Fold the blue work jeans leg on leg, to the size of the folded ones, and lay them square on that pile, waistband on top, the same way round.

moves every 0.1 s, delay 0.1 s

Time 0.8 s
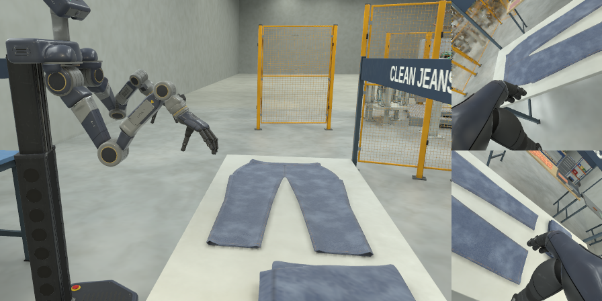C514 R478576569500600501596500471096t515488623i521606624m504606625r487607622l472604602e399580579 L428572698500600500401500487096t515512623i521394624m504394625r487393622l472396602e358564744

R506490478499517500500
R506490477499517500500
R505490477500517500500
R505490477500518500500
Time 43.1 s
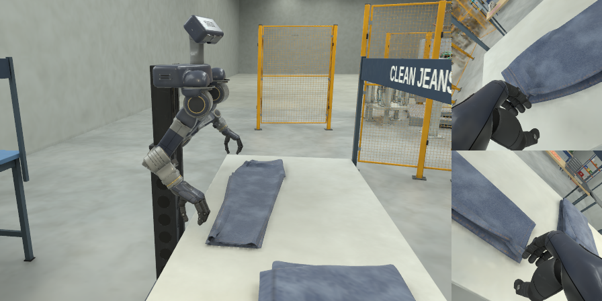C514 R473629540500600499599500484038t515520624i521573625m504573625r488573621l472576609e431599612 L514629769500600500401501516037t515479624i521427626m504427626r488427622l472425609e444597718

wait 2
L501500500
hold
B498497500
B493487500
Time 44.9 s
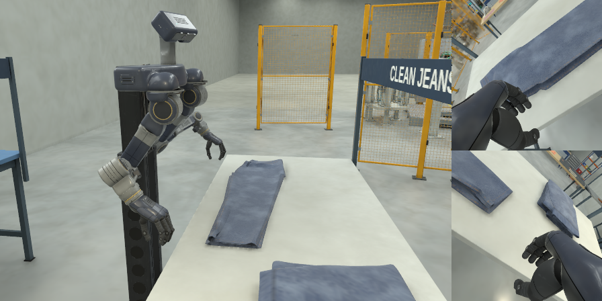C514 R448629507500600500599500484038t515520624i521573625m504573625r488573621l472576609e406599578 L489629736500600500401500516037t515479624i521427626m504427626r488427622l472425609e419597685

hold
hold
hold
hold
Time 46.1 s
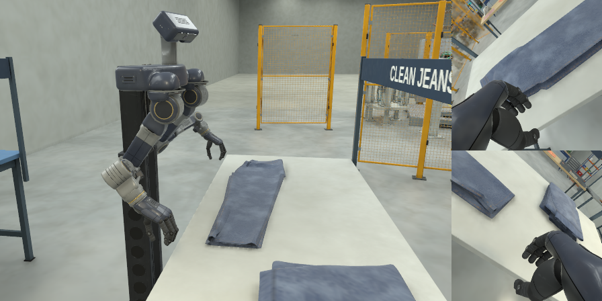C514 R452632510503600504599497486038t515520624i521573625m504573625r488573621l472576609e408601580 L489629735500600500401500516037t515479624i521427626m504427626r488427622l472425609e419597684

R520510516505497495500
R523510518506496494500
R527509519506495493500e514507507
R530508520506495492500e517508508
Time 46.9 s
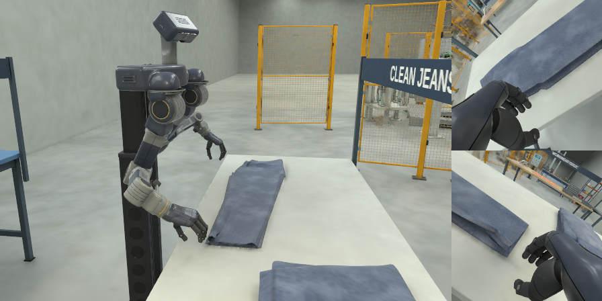C514 R478638528524594522597476498038t515520624i521573625m504573625r488573621l472576609e421607586 L489629735500600500401500516037t515479624i521427626m504427626r488427622l472425609e419597685

R543494519504492487500e523508501
R545490518503491487500e524508499
R545486517501491487500e525508497
R544482515500490487500e525508495
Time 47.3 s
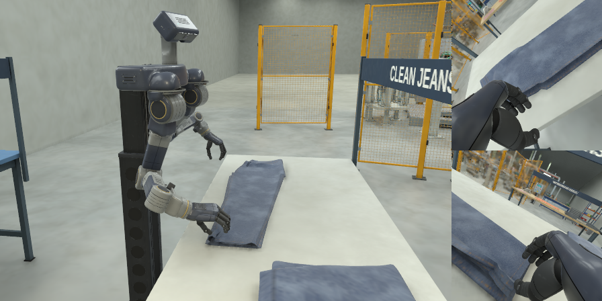C514 R498635537538587530590457509038t515520624i521573625m504573625r488573621l472576609e432611586 L489629735500600500401500516037t515479624i521427626m504427626r488427622l472425609e419596684

R543480513499489487500e524507491
R541478512498489487500e523506489
R538476510496489488500e523506487
R535474508495489488500e522505484
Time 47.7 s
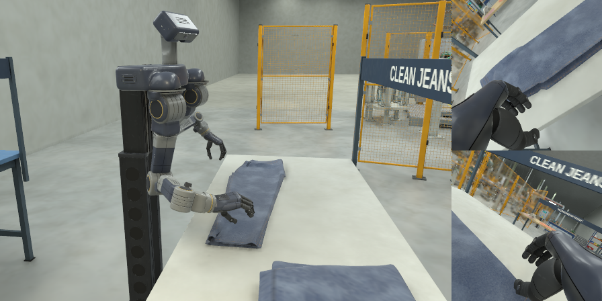C514 R518625542549580535577441525038t515520624i521573625m504573625r488573621l472576609e443614580 L489629735500600500401500516037t515479624i521427626m504427626r488427622l472425609e419597684

R531474507494488489500
R527476507492488490500
R524478506491488492500e515501477
R519481504490488493500e512500473
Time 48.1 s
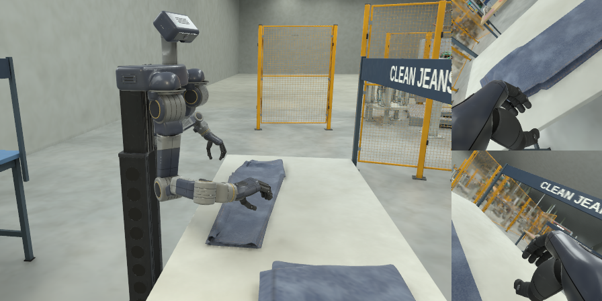C514 R532614546554576536561435545038t515520624i521573625m504573625r488573621l472576609e451615570 L489629735500600500401500516037t515479624i521427626m504427626r488427622l472425609e419596684

R514484502490489495500e509499472
R511488503489488496500e507498471
R507492502489488498500e504496470
R503497500489489500500e501494471
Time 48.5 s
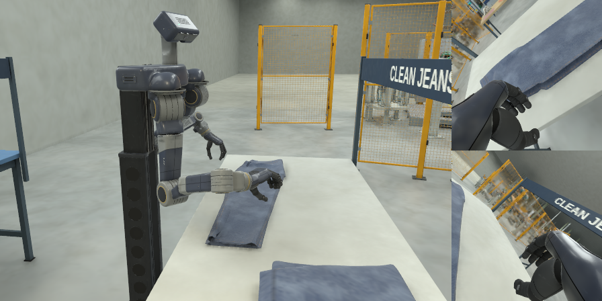C514 R538608546553578533547440565038t515520624i521573625m504573625r488573621l472576609e454614557 L489629735500600500401500516037t515479624i521427626m504427626r488427622l472425609e419597685

R499501499489489501500e498493471
R496505498489490503500e495492471
R493508496489491504500e492492472
R489511495490491505500e491491474
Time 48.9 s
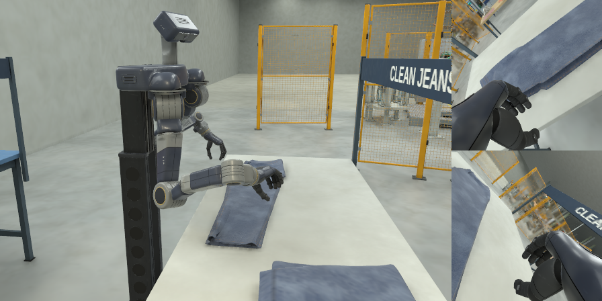C514 R537609546545585527536455581038t515520624i521573625m504573625r488573621l472576609e451610545 L489629735500600500401500516037t515479624i521427626m504427626r488427622l472425609e419597685

R486514494491492507500e489490475
R484516493491492508500e487489477
R482517492492493508500e487488479
R480517492493494508500e486488481
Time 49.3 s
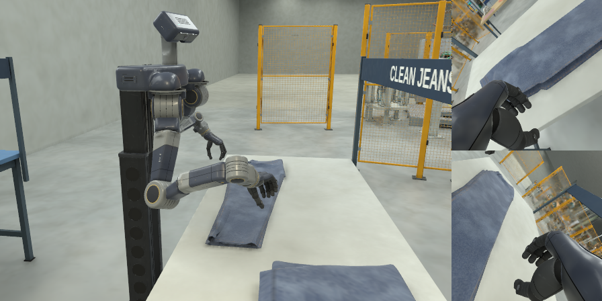C514 R530616542532593520529470591038t515520624i521573625m504573625r488573621l472576609e446606535 L489629735500600500401500516037t515479624i521427626m504427626r488427622l472425609e419596685

R479517492494494508500e485489483
R478516492495495509500e486489484
R478515492496496509500e487489486
R479515493496496508500e487490489
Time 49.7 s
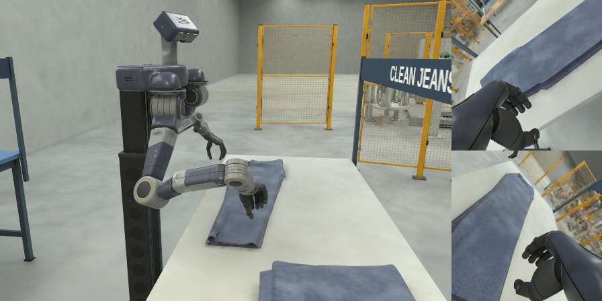C514 R520624539518597514525482595038t515520624i521573625m504573625r488573621l472576609e439601528 L489629735500600500401500516037t515479624i521427626m504427626r488427622l472425609e419597685

R480514493497497507500e488491491
R481511494498498507500e489492492
R483509495498498506500e491492494
R486508497498498505500e492494495
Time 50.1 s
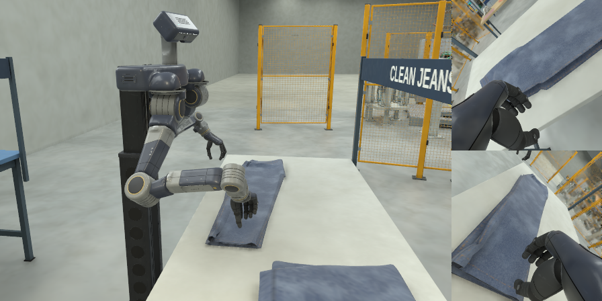C514 R511630536507599510523488597038t515520624i521573625m504573625r488573621l472576609e434597525 L489629735500600500401500516037t515479624i521427626m504427626r488427622l472425609e419596685

R489506497499499504500e494495496
R492503498499499502500e496497497
R495502500499499501500
hold
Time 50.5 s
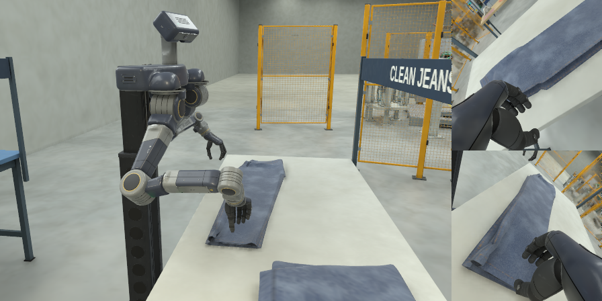C514 R507633534502600508521491597038t515520624i521573625m504573625r488573621l472576609e432596524 L489629735500600500401500516037t515479624i521427626m504427626r488427622l472425609e419597685

hold
hold
R500506501t500493500i500506500m500507500r500507500l500506500
R499512501501499500500
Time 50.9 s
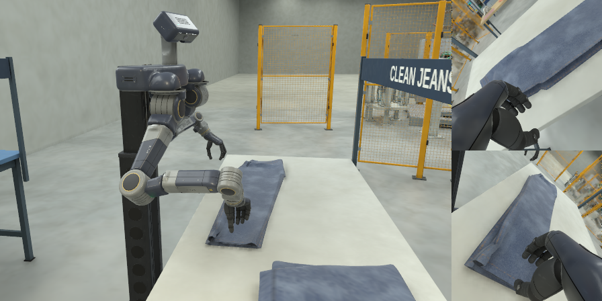C514 R507634535502600508521492597041t515519624i521575625m504575626r488575621l472577609e432596524 L489629735500600500401500516037t515479624i521427626m504427626r488427622l472425609e419597685

R499514502i500505500l500505500
R499515502t500498500
R499514502500499500500
R499514502
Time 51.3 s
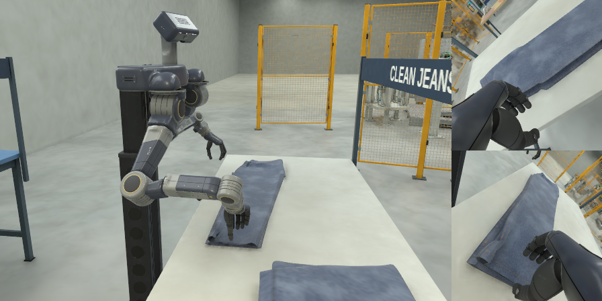C514 R506640535502600509519491598051t515514624i521579625m504580626r487580621l472582609e432598526 L489629735500600500401500516037t515479624i521427626m504427626r488427622l472425609e419597685

R500515501
R500513500
R500508500
hold
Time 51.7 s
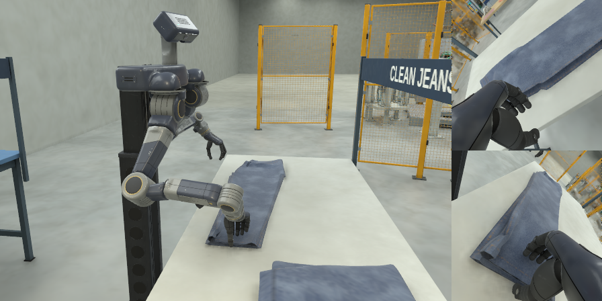C514 R506646535502600509519491598051t515514624i521579625m504580626r487580621l472582609e433599528 L489629735500600500401500516037t515479624i521427626m504427626r488427622l472425609e419597685

hold
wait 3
R499501501
R499502501
R500502501
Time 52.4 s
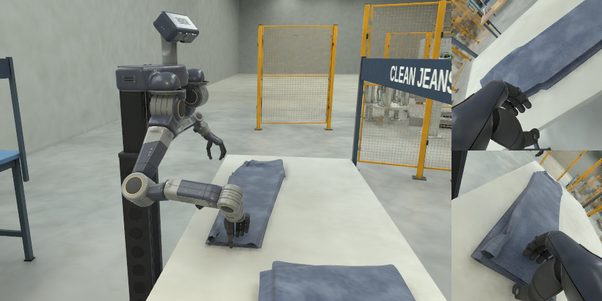C514 R506646536502600509519491598051t515514624i521579625m504580626r487580621l472582609e433599528 L489629735500600500401500516037t515479624i521427626m504427626r488427622l472425609e419597685

R500502500
R500502500
hold
hold
R500502501
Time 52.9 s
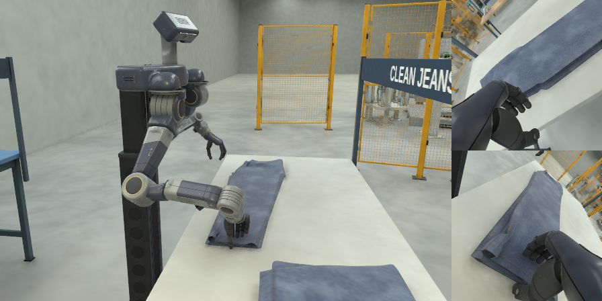C514 R506647536502600509519491598051t515514624i521579625m504580625r487580621l472582609e433599528 L489629735500600500401500516037t515479624i521427626m504427626r488427622l472425609e419597685

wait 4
Ri500501500
hold
Rt500501501
hold
hold
R500502500
Rt500506500i500495500m500495500r500495500l500495500
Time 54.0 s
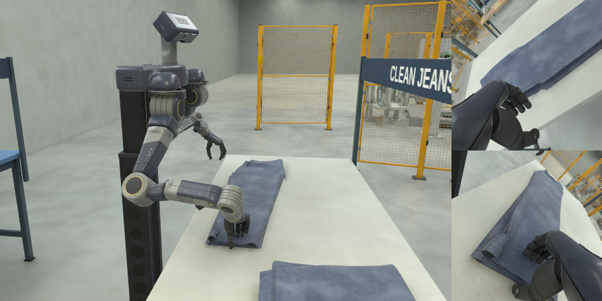C514 R506647536502600509519491598051t515514625i521580625m504580625r487580621l472582609e433599528 L489629735500600500401500516037t515479624i521427626m504427626r488427622l472425609e419597685

R500502502501500500500
R500502503i500495500m500495500r500495500l500495500
R500503504t500506499i500495500m500495500r500495500l500495500
R500502504501500500500i500495500m500495500r500495500l500495500
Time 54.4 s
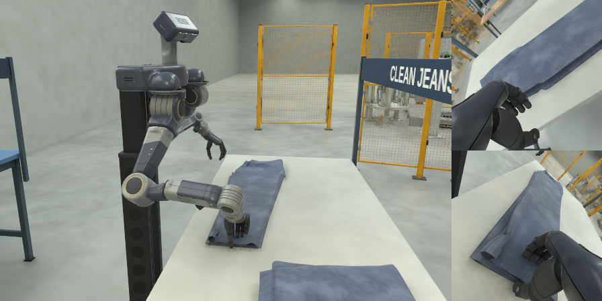C514 R506647537502600509519491598043t515516625i521574625m504574625r488574621l472576609e433600528 L489629735500600500401500516037t515479624i521427626m504427626r488427622l472425609e419597685

R500502504i500495500m500495500r500495500l500495500
R500502503502500500500t500505500i500495500m500495500r500495500l501495500
R500502503i500495500m500495500r500495500l501495500
R500503503t500505500i500495500m500495500r500495500l500495500
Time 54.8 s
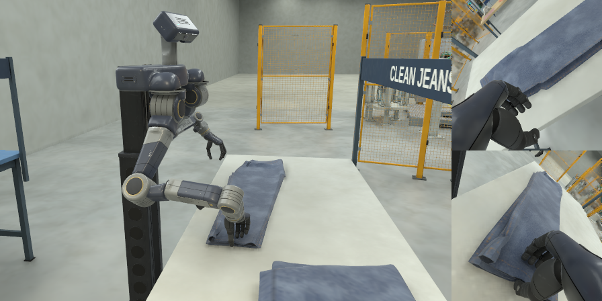C514 R507647538502599510519490598034t515520625i521568625m504568626r488567621l473569609e433600529 L489629735500600500401500516037t515479624i521427626m504427626r488427622l472425609e419597685

R500502503502500500500t500506500i500495500m500494500r500495500l500495500
R500502504t500507500i500495500m500494500r500495500l500495500
R501502504502500500500t501507500i500494500m500494500r500495500l500495500
R500502503503500499500t501507500i500494500m500494500r500495500l500495500
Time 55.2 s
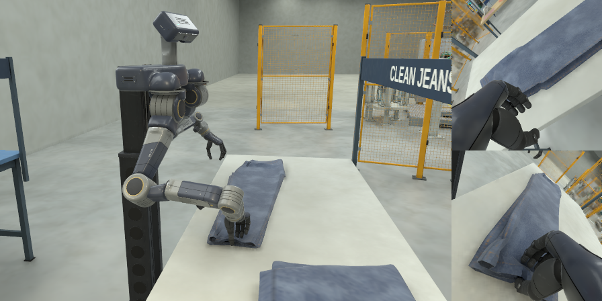C514 R507647539502599512519488597024t515523625i521563626m504562626r488561621l472563609e433600529 L489629735500600500401500516037t515479624i521427626m504427626r488427622l472425609e419597685

R500502503503500499500t500508500i500494500m500494500r500495500l500495500
R500503503502500500500t500508499i500493499m500493499r500495500l500495500
R500503504503500500500t500508499i500493499m500493499r500495500l500495500
R500502504t501508499i500494499m500493499r500495500l500495500
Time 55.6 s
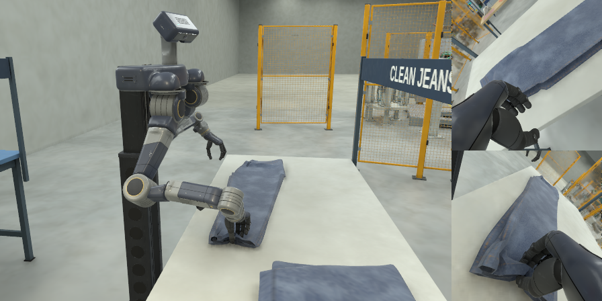C514 R507647541503599516519484597010t514530625i521556625m504555626r487555622l472556609e433601530 L489629735500600500401500516037t515479624i521427626m504427626r488427622l472425609e419597685

R500502503502500500500t501506500i500495500m500494500r500495500l500495500
R500502502t501506500i500495500m500494500r500495500l500494500
Rt501501499i500495499m500494499r500495500
Rt501509498m501497499
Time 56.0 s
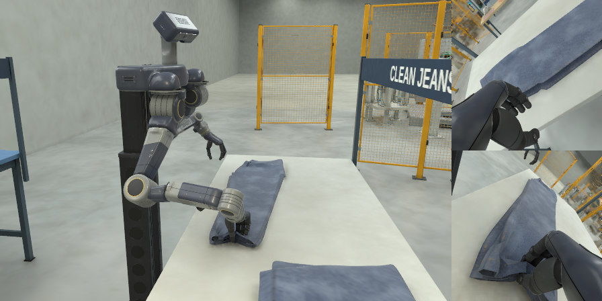C514 R507647542503598518519482597005t514531625i521551626m503551627r487549622l472550609e433601531 L489629735500600500401500516037t515479624i521427626m504427626r488427622l472425609e419597685

Rt503527491i499487495m501492496
R500504500t505542481i498480490m501488493
Rt507547474i497475487m501486492
R499503500t507546474
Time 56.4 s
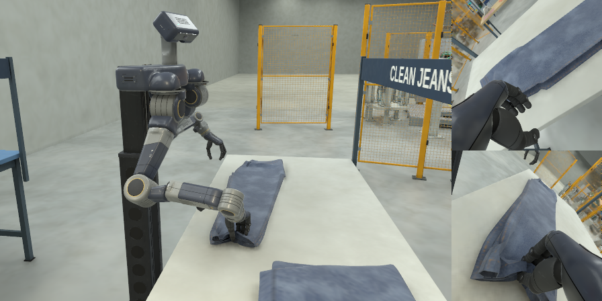C514 R507647542503598518519482597001t514535625i521550626m503551626r487547622l472549609e434601531 L489629735500600500401500516037t515479624i521427626m504427626r488427622l472425609e419597685

hold
Rm500485492
hold
Ri497475487
hold
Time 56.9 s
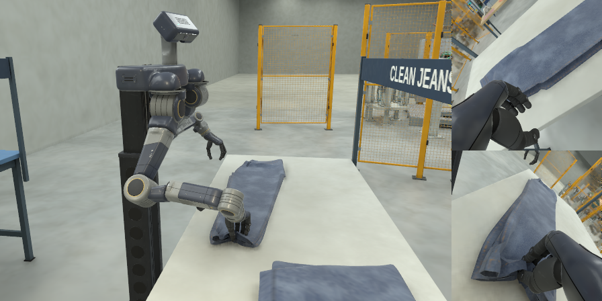C514 R507647542503598518519482597000t515536625i521551626m505551626r487547622l472549609e433601531 L489629735500600500401500516037t515479624i521427626m504427626r488427622l472425609e419597685

hold
R500489502498500501500
R500478505495500501500
R501473509494500501500m501484491
R501472512495500501500
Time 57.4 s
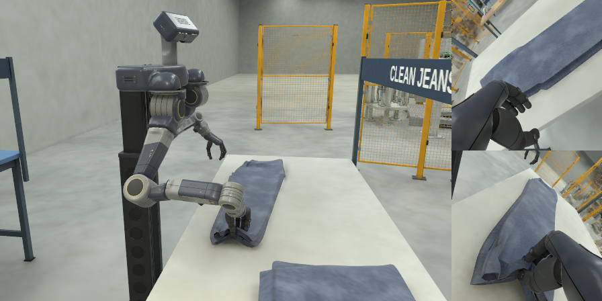C514 R507640543502599513519487597000t515536625i521551626m505551626r487547622l472549609e433601530 L489629735500600500401500516037t515479624i521427626m504427626r488427622l472425609e419597685

R501473513495500501500i497474486
R502474514495500501500
R503474516496500501500m502485492
R503476518496500501500e509495490
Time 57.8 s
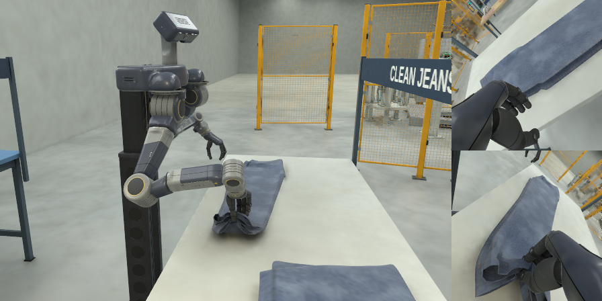C514 R509628549501600505519495598000t515536625i521551626m503550626r487547622l472549609e436599527 L489629735500600500401500516037t515479624i521427626m504427626r488427622l472425609e419597685

R503478520495500501500e510494489
R503479522495499500500
R503479522495499500500
R503480522495500501500t506545474
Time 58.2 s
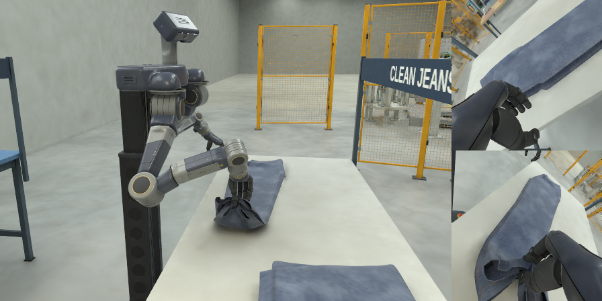C514 R510619558499600497518503598000t515536625i521551626m505550626r487547622l472549609e442597522 L489629735500600500401500516037t515479624i521427626m504427626r488427622l472425609e419597685

R503481523496500501500
R503482524496499501500
R503485526495499501500
R504487527495499500500
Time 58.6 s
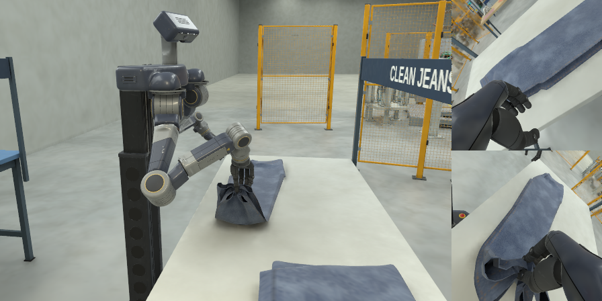C514 R512610568498599490517510598000t515536625i521551626m505550626r487547622l472549609e454594518 L489629735500600500401500516037t515479624i521427626m504427626r488427622l472425609e419597684

R504488528496499500500
R504488528496500501500
R503488528495500501500
R503488526496499500500e538485501
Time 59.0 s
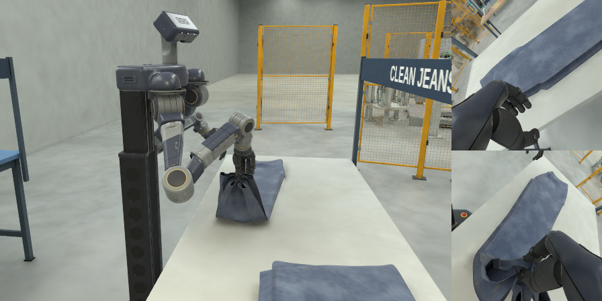C514 R514605580496598483517518597000t515536625i521551626m505550626r487547622l472549609e471589518 L489629735500600500401500516037t515479624i521427626m504427626r488427622l472425609e419597684

R502493516498499500500
hold
hold
hold
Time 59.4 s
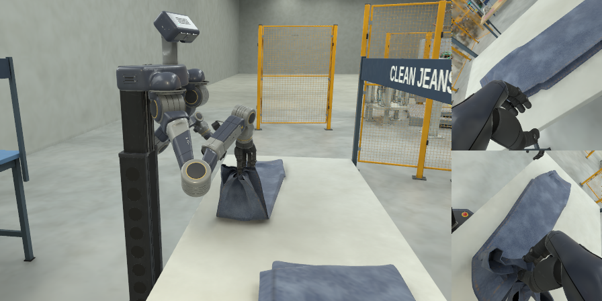C514 R515603586496598479515521597000t515536625i521551626m505550626r487547622l472549609e477587518 L490629735500600500401500516037t515479624i521427626m504427626r488427622l472425609e419597685

hold
R499499500
hold
hold
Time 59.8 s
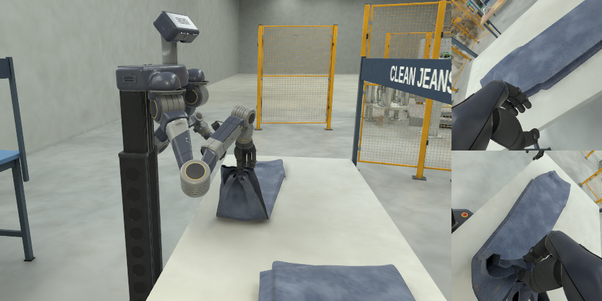C514 R515603585496598480515521597000t515536625i521551626m505550626r487547622l472549609e477587518 L490629735500600500401500516037t515479624i521427626m504427626r488427622l472425609e419597685

hold
hold
hold
hold
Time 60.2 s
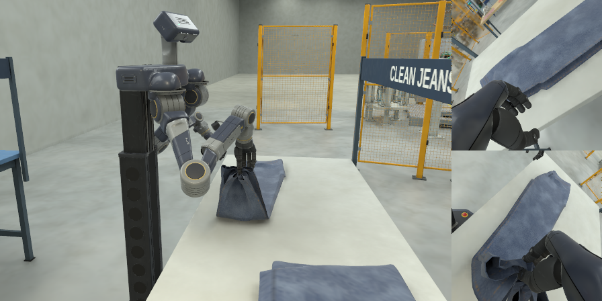C514 R515603585496598480515521597000t515536625i521551626m505550626r487547622l472549609e477587518 L489629735500600500401500516037t515479624i521427626m504427626r488427622l472425609e419597685

hold
hold
hold
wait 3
R501498513498500500500
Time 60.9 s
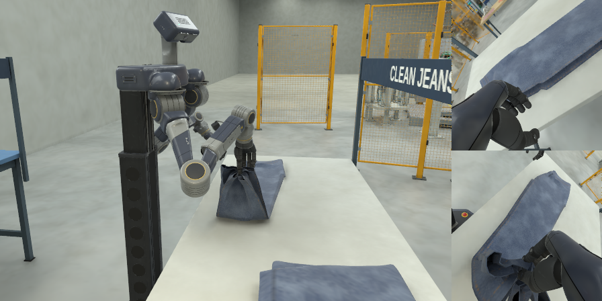C514 R515603585496598480515521597000t515536625i521551626m505550626r487547622l472549609e477587518 L490629735500600500401500516037t515479624i521427626m504427626r488427622l472425609e419597685

R503495526496500500500
R504494531495500500500
R503495531495500500500
R503495530495500500500
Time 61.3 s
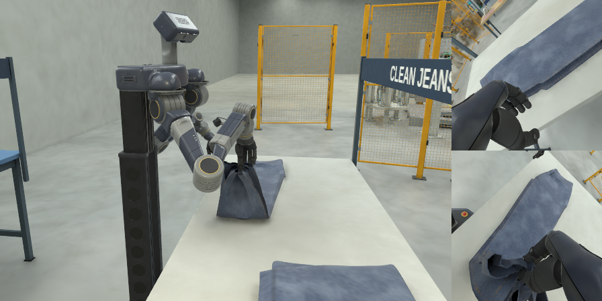C514 R517601596496596474515526595000t515536625i521551626m505550626r487547622l472549609e493582525 L490629735500600500401500516037t515479624i521427626m504427626r488427622l472425609e419597684

R503495529496500500500
R503500529496500500500
R503506529495500501500
R503508529495500501500e523489526
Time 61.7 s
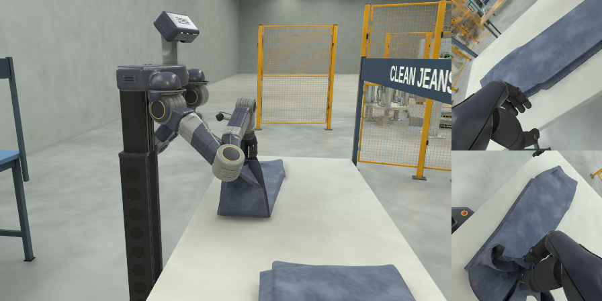C514 R519601609495594467515534593000t515536625i521551626m505550626r487547622l472549609e506577536 L490629735500600500401500516037t515479624i521427626m504427626r488427622l472425609e419597684

R503508529496500500500
R503507529496500500500
R503508529496500500500
R503511527496500500500
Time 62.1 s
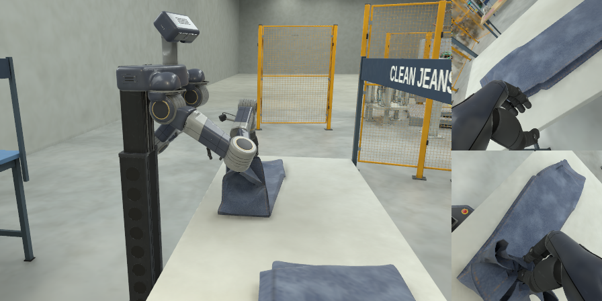C514 R521604622493591460514541590000t515536625i521551626m505550626r487547622l472549609e514573549 L490629735500600500401500516037t515479624i521427626m504427626r488427622l472425609e419597685

R503515525496500500500
R502516524497500500500
R503516524497500500500
R502517524497500500500
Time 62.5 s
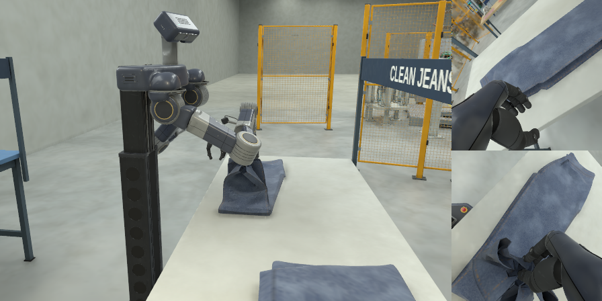C514 R523611633493589454514546587000t515537625i521551626m505550626r487547622l472549609e517573561 L490629736500600500401500516037t515479624i521427626m504427626r488427622l472425609e419597685

R503517524498500500500
R503517523498500500500
R502518522498500500500e501498524
R502519521499500500500e500498522
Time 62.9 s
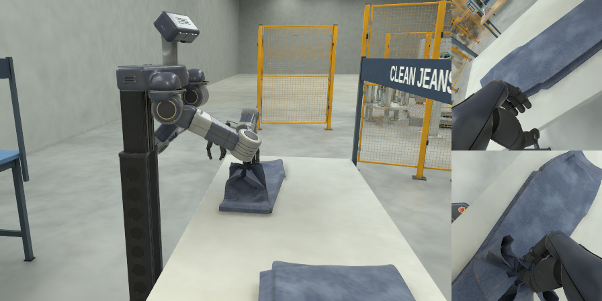C514 R524619644492586450514551585000t515537625i521551626m505550626r487547622l472549609e518573573 L490629736500600500401500516037t515479624i521427626m504427626r488427622l472425609e419597685

R502520521499500500500
R502521521499500500500
R502521520499500499500
R502521518500500499500
